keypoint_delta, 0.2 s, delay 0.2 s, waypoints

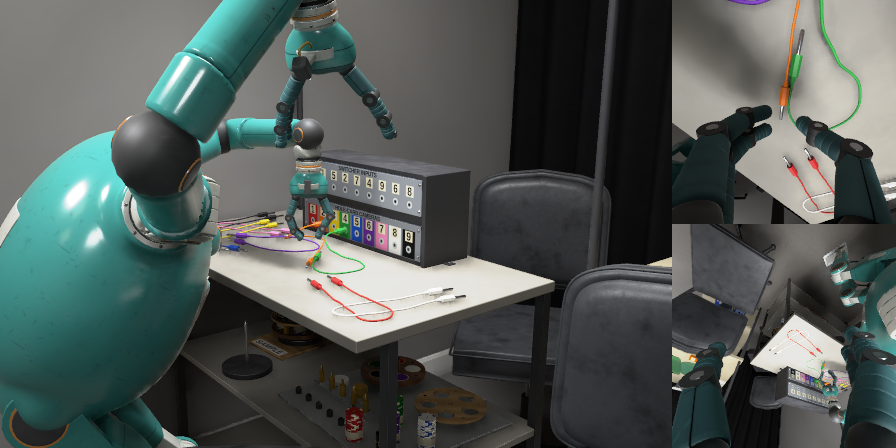R -3 98 959, 16 94 31, -96 7 27, 126, tips 0 -75 146, 12 74 147, -12 74 147. L -64 408 1631, 0 100 -2, 100 0 -5, 26, tips 0 22 145, 12 -21 146, -12 -21 147. Base. Camera 490, 0 23 97, 100 0 0

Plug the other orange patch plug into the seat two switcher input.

R499500501501500498502500501 L499515496504501498495501502t500500500i500501500m500500499 B500500500
